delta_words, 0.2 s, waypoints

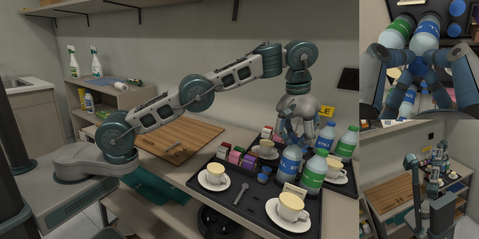R 380 274 515, 26 97 2, -5 0 100, 23, tips 0 -21 157, 21 0 157, 0 21 157, -23 0 157. Base. Camera 1319, 1 39 92, 100 -3 0

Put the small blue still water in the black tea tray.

R left 1 down 13 tipaway 0 close 15t500519490i472498484m499471481r528498485 B500500500
